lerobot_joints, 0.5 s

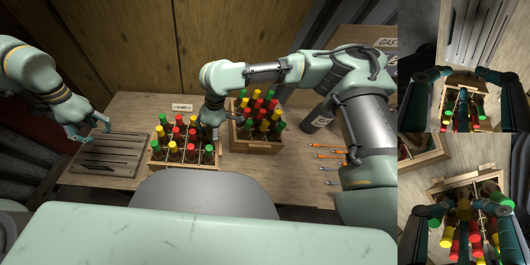R joints 96 17 -96 114 124 -100 -8, 403 -17 195, 0 0 -100, -70 71 1, 41, tips 0 -29 146, 25 14 146, -25 14 146. L joints 91 80 -78 128 -126 124 50, 342 386 249, 0 0 -100, 71 70 0, 50, tips 0 33 146, 28 -16 146, -28 -17 147. Torso joints 384. Base. Camera 98 8 628, 57 4 -82, 7 -100 0
{"right_j1.pos": 96.0, "right_j2.pos": 17.5, "right_j3.pos": -96.3, "right_j4.pos": 113.7, "right_j5.pos": 124.2, "right_j6.pos": -100.2, "right_j7.pos": -8.0, "right_grip.pos": 29, "right_thumb_x.pos": 0.0, "right_thumb_y.pos": -28.7, "right_thumb_z.pos": 146.4, "right_index_x.pos": 24.6, "right_index_y.pos": 13.9, "right_index_z.pos": 146.2, "right_middle_x.pos": -25.0, "right_middle_y.pos": 14.4, "right_middle_z.pos": 146.3, "left_j1.pos": 91.1, "left_j2.pos": 79.6, "left_j3.pos": -78.4, "left_j4.pos": 128.0, "left_j5.pos": -125.6, "left_j6.pos": 124.0, "left_j7.pos": 50.3, "left_grip.pos": 35, "left_thumb_x.pos": 0.0, "left_thumb_y.pos": 32.9, "left_thumb_z.pos": 146.4, "left_index_x.pos": 28.4, "left_index_y.pos": -16.5, "left_index_z.pos": 146.4, "left_middle_x.pos": -28.3, "left_middle_y.pos": -16.8, "left_middle_z.pos": 146.5, "t1.pos": 384.1, "forward.pos": 0.0, "left.pos": 0.0, "turn_left.pos": 0.0}

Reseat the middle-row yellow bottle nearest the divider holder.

{"right_j1.pos": 95.8, "right_j2.pos": 17.5, "right_j3.pos": -96.3, "right_j4.pos": 113.7, "right_j5.pos": 124.0, "right_j6.pos": -100.2, "right_j7.pos": -8.0, "right_grip.pos": 13, "right_thumb_x.pos": 0.0, "right_thumb_y.pos": -15.3, "right_thumb_z.pos": 141.5, "right_index_x.pos": 8.8, "right_index_y.pos": 4.6, "right_index_z.pos": 139.3, "right_middle_x.pos": -9.1, "right_middle_y.pos": 4.9, "right_middle_z.pos": 139.3, "left_j1.pos": 91.1, "left_j2.pos": 79.6, "left_j3.pos": -78.4, "left_j4.pos": 128.0, "left_j5.pos": -125.6, "left_j6.pos": 124.0, "left_j7.pos": 50.3, "left_grip.pos": 23, "left_thumb_x.pos": 0.0, "left_thumb_y.pos": 29.6, "left_thumb_z.pos": 145.3, "left_index_x.pos": 24.0, "left_index_y.pos": -14.2, "left_index_z.pos": 145.3, "left_middle_x.pos": -23.9, "left_middle_y.pos": -13.5, "left_middle_z.pos": 145.4, "t1.pos": 384.2, "forward.pos": 0.1, "left.pos": -0.2, "turn_left.pos": 0.0}
